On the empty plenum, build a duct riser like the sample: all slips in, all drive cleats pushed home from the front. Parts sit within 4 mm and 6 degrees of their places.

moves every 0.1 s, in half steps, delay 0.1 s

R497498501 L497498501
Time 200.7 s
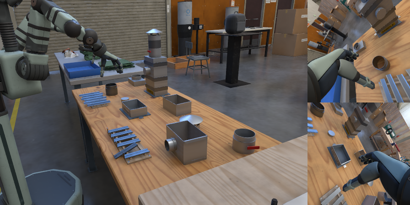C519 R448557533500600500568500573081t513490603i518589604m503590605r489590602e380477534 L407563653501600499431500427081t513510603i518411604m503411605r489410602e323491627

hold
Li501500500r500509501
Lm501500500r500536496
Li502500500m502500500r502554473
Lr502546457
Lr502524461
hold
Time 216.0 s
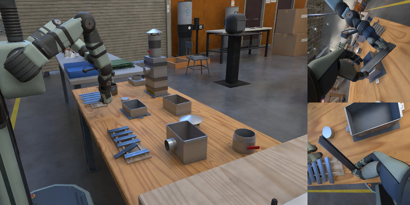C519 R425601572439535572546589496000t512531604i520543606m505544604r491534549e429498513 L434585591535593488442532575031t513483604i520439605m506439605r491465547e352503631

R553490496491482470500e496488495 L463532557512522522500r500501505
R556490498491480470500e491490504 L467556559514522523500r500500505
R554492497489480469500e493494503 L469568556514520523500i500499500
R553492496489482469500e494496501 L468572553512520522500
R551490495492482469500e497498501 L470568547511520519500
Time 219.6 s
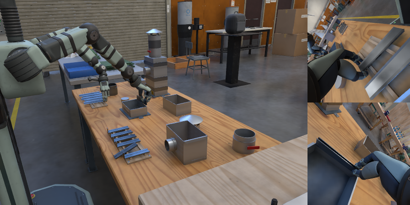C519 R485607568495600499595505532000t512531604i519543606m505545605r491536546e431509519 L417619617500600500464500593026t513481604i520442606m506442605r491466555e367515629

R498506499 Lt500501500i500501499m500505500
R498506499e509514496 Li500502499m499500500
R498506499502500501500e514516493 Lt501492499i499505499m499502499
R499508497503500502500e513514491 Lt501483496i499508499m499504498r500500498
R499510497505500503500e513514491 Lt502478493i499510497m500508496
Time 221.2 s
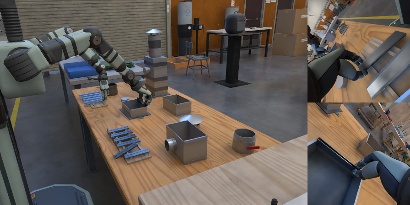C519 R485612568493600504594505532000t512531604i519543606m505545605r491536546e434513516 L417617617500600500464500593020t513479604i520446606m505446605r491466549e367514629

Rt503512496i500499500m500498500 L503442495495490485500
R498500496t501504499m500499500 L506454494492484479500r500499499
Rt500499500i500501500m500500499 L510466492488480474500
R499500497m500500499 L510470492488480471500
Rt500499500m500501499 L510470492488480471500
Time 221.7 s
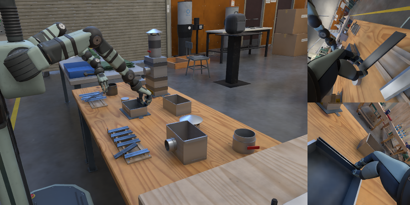C519 R485612568493600504594506532002t512530605i519544606m505546605r491536546e435513516 L419604616519598495452514587020t513479604i520446606m505446605r491464547e354508633

Rt500499500i500502501 L508470491488480471500e441526522
R498494496 L510470492489480469500
R499478494t500496499i499506500m500504500 L510472492488478471500
R498458496t500493500i499510499m500508501r500499504 L508472491488478471500
R479442499504504505500t501494500i500514499 L508472491488480471500
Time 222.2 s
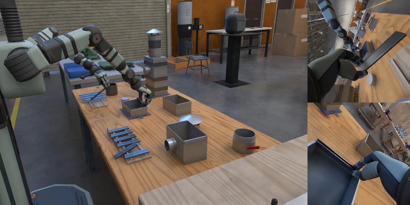C519 R485609568493600504594506532007t512528604i518545606m505548604r491536546e434511516 L423596614547588491443538573020t513479604i520446606m505446605r491464547e338514638

R455436500506506509500t501497500i501506498r500499504 L509472489489480469500
R431442501509510515500i502504499r500499505 L509472489489480469500
R412454501510512521500t500501500 L509472489488480471500
R405458503512514522500r500499504 L511474490489480472500
R404460505514514523500 L510474492491480473500
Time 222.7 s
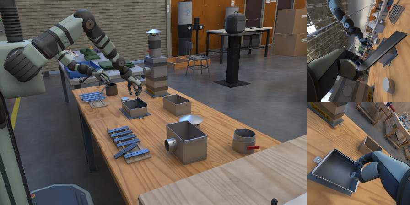C519 R468594569481597512595516525019t513524604i520554605m505555605r491534553e430496510 L427588612571570494444561556020t513479604i520446606m505446605r491464547e329524640

R404466510514516526500 L507478493491484477500
R404474517516516527500r500500501 L504484493494488484500
R416486524516516527500 L503492495496494491500
R426496534517518530500
R437506538517518530500 L499498497
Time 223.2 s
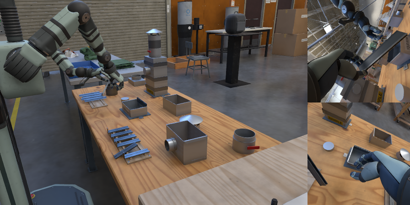C519 R442586575461587531592536514018t513524605i520555605m505555605r491534555e428488505 L429584612582558499449572546020t512479604i520446606m505446605r491464547e330530640

R447510538516516527500
R459510531513512520500
R470508521509508515500 Lt504479493m499509497
R482504510506504509500
R491500504
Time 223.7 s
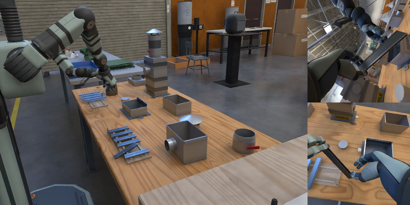C519 R430589584449573545584553509018t513524605i520555605m505555605r491534556e431494506 L429584612582558499449572546020t513479604i520446606m505446605r491464547e330530640

hold
R499498497500500500500
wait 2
R499500497
hold
R493508500501502503500
R488514504500502507500 Lt502480494i498512496
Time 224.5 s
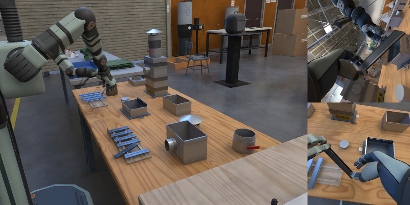C519 R429589584449572546584554509018t513524605i520555605m505555605r491534556e432494507 L429584612582558499449572546020t514478604i520446606m505446605r491464547e330530640

R485518509501500506500
R484520511
R486516507
R491508504t500502500i500499500m500498500
R494504501t500505500i500496500m500495500
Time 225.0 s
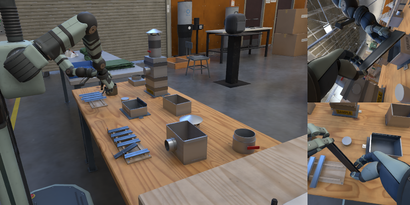C519 R425594587447571547582556508018t513524605i520555605m505555605r491534556e432498510 L429584612582558499449572546020t513479604i520446606m505446605r491464547e330530640

Rm500495500
Rt500505500i500496500m500495500
Rt500505500i500496500m500495500
Ri500496500m500495500
Rt500505500i500495500m500494500
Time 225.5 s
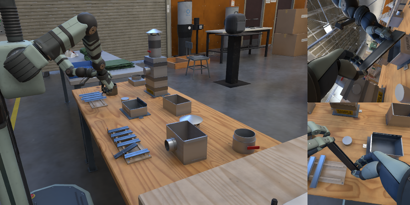C519 R425594588447571547582556508005t513531605i520549605m505548606r491534556e432499511 L429584612582558499449572546020t513479604i520446606m505446605r491464547e330530640

Rt500505500i500495500m500495500
Rt500500499i500495500m500500499
Rt500504498i499499499m500497498
Rt501510496i499498498m499494497r500500499
Rt501516495i498496498m499492497r500500497 Lt501484495i498509497m500506498
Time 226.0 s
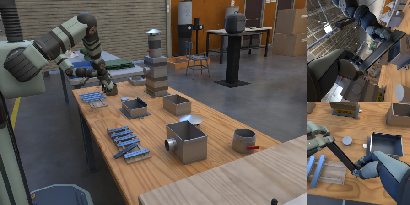C519 R425594588447571547582556508002t513531605i520545605m506545605r491534556e432499511 L429584612582558499449572546020t513479604i520446606m505446605r491464547e330530640

Rt502517494i499494498 Lt500495499i499503499m500502499
Rm499492496 L497496498t500501500i500499500m500499500
Rr500500498
Rt501515494r500500498 Li500499500m500499500
Rr500500498 Lt500501500i500499500m500499500
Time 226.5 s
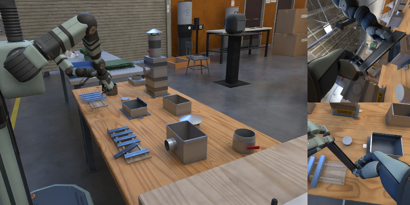C519 R425594588447571547582556508000t513533605i520545605m504545606r491534552e432499511 L429583612582558499449572546024t513481605i520445606m505445605r491464547e330530640

R502500497 L497496498t500503500i500497500m500497500
R513506494498500499500r500500498 L485488498t500506500i500492500m500493500r500501502
R525510487498498496500 L472480499t500506500m500493500r500501504
R526498471496492488500 L468476498t500503500i500495499r500501504
R525486454492488479500i498493497r500501498 L467476496t499500500r500501505
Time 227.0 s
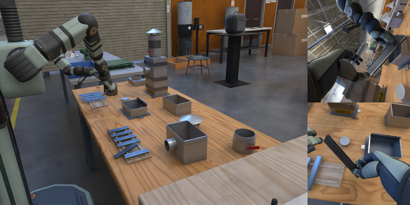C519 R429596586448573545583554509000t513533604i520546605m504545606r491534549e433500511 L425581612581558499449572546036t513486605i520437606m505438605r491465550e325529640

R524478444489486472500 L477484495t500499500r500501504
R526476441489484472500 Lt500499500r500501504
R529478440489484472500 L498498499500500500500t500499500
R531480441488484471500r500501499
R536486444488484471500 Lm501500500
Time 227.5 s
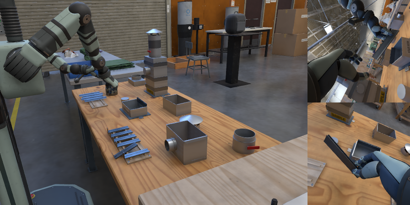C519 R436591572462587532592535516000t513533604i520546605m504545606r491535548e428489506 L421578612582558499449572546036t513486605i520437605m505437605r491466555e316530639

R542494449488484471500
R556508457487484473500 L499498497
R569522466488484474500
R577534476490486475500
R575540484492488479500
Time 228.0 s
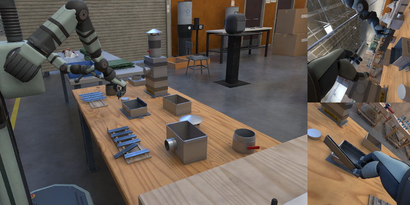C519 R451593559483597517595512528000t513533604i520546605m504545606r491536547e427486504 L421578612582558499449572546036t513485605i520437605m506437605r491466555e316530639

R547542490494492487500
R520540494497496493500
R504524498
R499510497
R499502497
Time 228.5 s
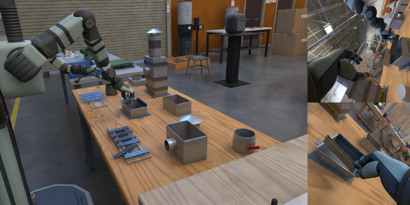C519 R462603557493599511594503534000t513533604i520546605m504545606r491536547e431495508 L422578612582558499449572546036t513485605i520437605m506437605r491466555e316530639

hold
hold
R498500499499492490500
R497502501497482482500
R496504500497478482500t500514495i498492497
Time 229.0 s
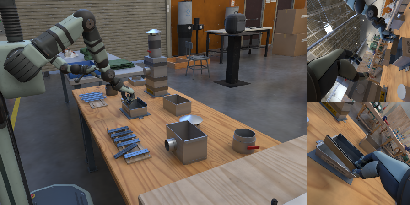C519 R463604557498599510592498538000t513533604i520546605m504545606r491536547e431496509 L422578612582558499449572546036t513485605i520437605m506437605r491466555e316530639

R497506498497478482500
R499506497496486488500
R498508499494496494500
R498508499
R498506499
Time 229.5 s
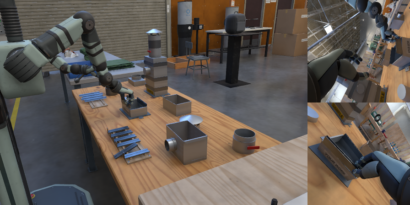C519 R463606557508599507586490550000t512533605i520545605m504544606r491536547e429497513 L422578612582558499449572546036t513485605i520437605m506437605r491466555e316530639

R499506497
R498506499
R498506499
R497506501
R498508499502500501500
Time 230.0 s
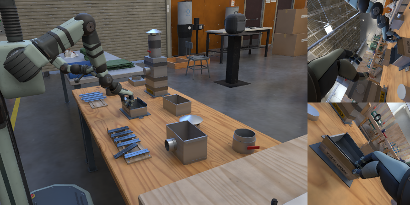C519 R462608557508599507586490550000t512533605i520545605m504544606r491536547e429499514 L422578612582558499449572546036t513485605i520437605m506437605r491466555e316530639

R499508497503500502500
R500510496506500502500
R500510496506500502500
R500510496503500502500
R500508496503500502500
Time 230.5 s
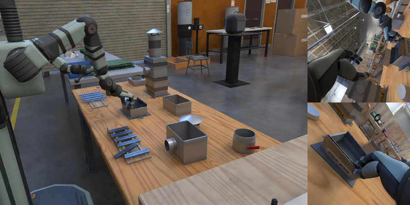C519 R462611558507599510586489549000t512533605i520545605m504544605r491536547e431502514 L422578612582558499449572546036t513485605i520437605m506437605r491466555e316530639

Rm501494497
hold
hold
R500506496
R500504496m499495498
hold
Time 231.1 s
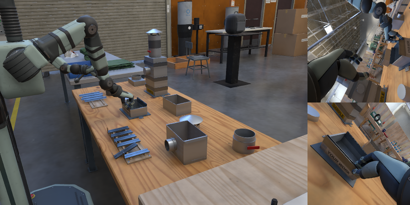C519 R462611557506599512587489549000t513532605i520545605m506544605r491536547e432502513 L421578612582558499449573546036t513485605i520437605m506437605r491466555e316530639

Rt500511496i499494498m499496499
Rt500504499i500498499m500499499
R500504496t500499500i500501500m501500500
Rm501501499
Rt500499500
Ri500501500m500501500
R498494496t500498500i500503500m500503500
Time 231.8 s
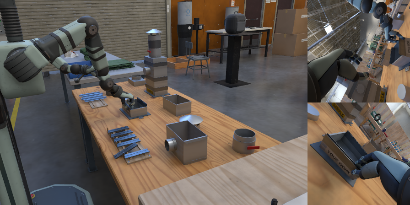C519 R463612557506599511587490549003t513530605i520546605m507545605r491536547e432502513 L422578612582558499449572546036t513485605i520437605m506437605r491466555e316530639

R498478496t500494499i500507500m500508500r500499502
R500458496i500507500m499508500r500498505
R515442491t500496499i500505500r500498506e497458467
R535434482499504502500t500499500i500502500m499502500r500499505
R558440473498506503500r500500504
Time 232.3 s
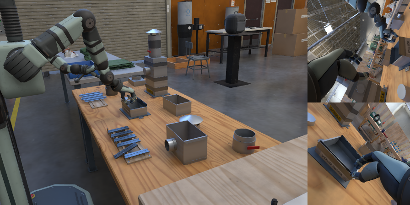C519 R464604556506599511586489549016t513525604i520553605m506553605r491534551e431496509 L422578612582558499449573546036t513485605i520437605m506437605r491466555e316530639

R574450469496506502500
R569462470497506501500r500500502
R550470477499506502500
R526482486
R506494494
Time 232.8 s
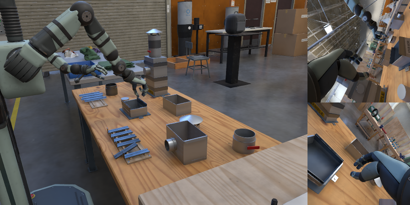C519 R482591549504600509589492544016t513525604i520554605m506554605r491534555e433489498 L422578612582558499449572546036t513485605i520437605m506437605r491466555e316530639

hold
hold
hold
hold
B503501505
B510505519
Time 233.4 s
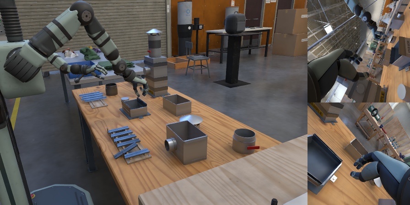C519 R482591549504600509589492544016t513525604i520554605m506554605r491534555e433489498 L422578612582558499449572546036t513485605i520437605m506437605r491466555e316530639

B519511536
B525514546
B526514546
B520511535
B510506518
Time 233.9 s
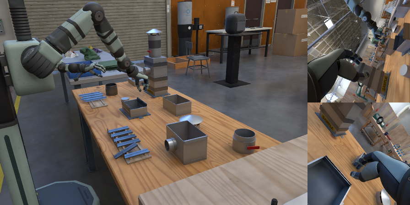C519 R482591578503600509583493555016t513525604i520554605m506554605r491534555e440489520 L415579632581558510443572539036t513485605i520437605m506437605r491466555e306530644

hold
hold
hold
hold
hold
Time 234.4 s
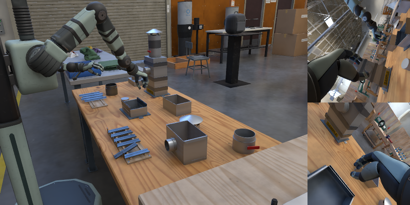C519 R481590583503599510581492558016t513525604i520554605m506554605r491534555e441489525 L412578635581558513442572538036t513485605i520437605m506437605r491466555e303530645

hold
hold
hold
hold
R520504494500502500500
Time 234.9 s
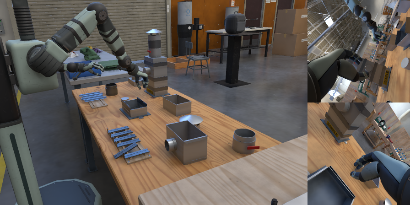C519 R481591584503600509581492558016t513525604i520554605m506554605r491534555e441489525 L412578636581558512442572538036t513485605i520437605m506437605r491466555e303530645

R544508490497504501500
R564510486496506502500
R576512482496506502500
R584512480497506501500
R588512481497508501500
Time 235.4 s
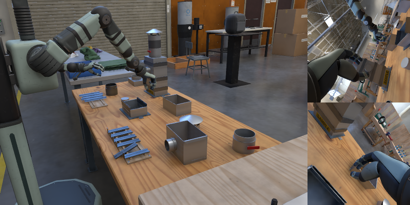C519 R494593581502600506584495555016t513525604i520554605m506554605r491534555e446494524 L412578636581558512442572537036t513485605i520437605m506437605r491466555e303530645

R588514481496508502500
R587514482496506502500
R583512482497506501500
R575512484497508501500
R558508487497506501500
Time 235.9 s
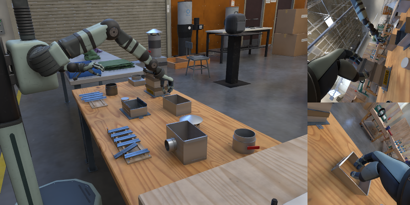C519 R519597577500600503587498549016t513525604i520554605m506554605r491534555e454508524 L412578636581558512442572537036t513485605i520437605m506437605r491466555e303530645

R543506489497504501500
R526502493
R510500495
R502500497
hold
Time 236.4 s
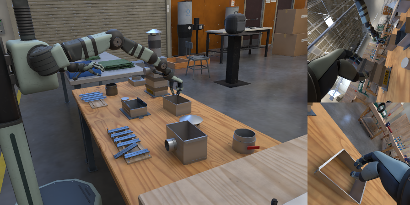C519 R530599575499600500589500546016t513525604i520554605m506554605r491534555e457517525 L412578636581558512442572537036t513485605i520437605m506437605r491466555e303530645

hold
hold
Rt500498500i500503500m500501500
Rt500486502i501518501m500510501r500500505
Rt499466498i500536496m500529499r499508525
Rt500452489i499548487m499546491r498540541
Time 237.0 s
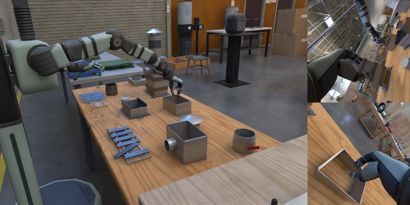C519 R530599575500600500589500546030t513519606i520563606m506558606r491533558e457517525 L412578636581558512442572537036t513485605i520437605m506437605r491466555e303530645

Rt499458486i498537487m498543488r498564532
Rt499472485i497521490m498532486r499566511
Rt500487490i498511493r500542495
hold
Rr500510495
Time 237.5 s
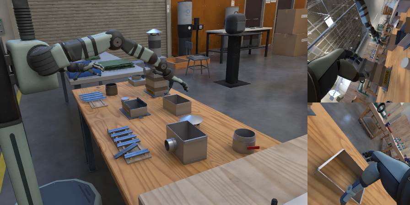C519 R530599575500600500589500546081t512470591i518607593m504608593r489601593e457517525 L412578636581558512442572537036t513485605i520437605m506437605r491466555e303530645

R499506494t501503503i500494505m500495504r500499502
R500518493t500504504i500493505
R501532491m500495504
R500542493t500503503m500496503
R499540494t500503502
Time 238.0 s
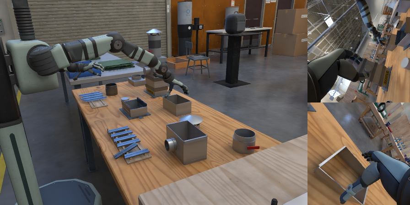C519 R530605574500600500589500546081t512472593i517603595m504605595r490604593e457520525 L412578636581558512442572537036t513485605i520437605m506437605r491466555e303530645

R498530496
R498518496t500500499i500498501
Rt500505503i500495503m500497501
Rt500501500i501500500m499500500
Rt500505503i500499501m500498501r500496503
